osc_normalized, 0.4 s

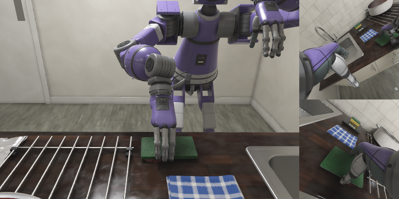R 700 -223 20, 2 2 -100, 100 0 2, 90, tips 14 -5 124, 21 99 125, 4 100 126, -13 99 122. L 515 69 250, 0 0 -100, -100 0 0, 96, tips 15 12 123, 21 -106 124, 4 -106 125, -13 -107 122. Camera 1239 -278 411, -91 1 -42, 1 100 1

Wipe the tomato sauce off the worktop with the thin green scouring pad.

[0.001, 0.068, -0.039, 0.000, 0.000, 0.000, -0.78, 0.007, 0.005, -0.001, 0.000, 0.000, 0.000, 0.000, 0.000, 0.000, 0.000, 0.000, 0.000, 0.000, 0.000, 0.000, 0.000, 0.000, 0.000, -1.00, 0.000, 0.000, 0.000, 0.000, 0.000, 0.000, 0.000, 0.000, 0.000, 0.000, 0.000, 0.000]
